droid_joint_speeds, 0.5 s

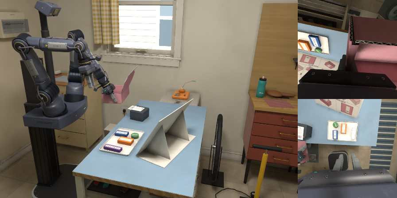R joints 6 -5 13 100 -20 76 8, 386 -271 382, 21 0 -98, 0 -100 0, 26. L joints -69 38 -44 125 -43 11 -109, 429 55 173, 53 0 -85, 0 100 0, 9. Torso joints 563. Base. Camera 907 -1510 776, -14 93 -34, 99 15 1

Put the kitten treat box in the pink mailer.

[0.00, 0.00, 0.00, 0.00, 0.00, 0.00, 0.00, 0.77, 0.00, 0.00, 0.00, 0.00, 0.00, 0.00, 0.00, 1.00, 0.000, 0.070, 0.199, -0.155]
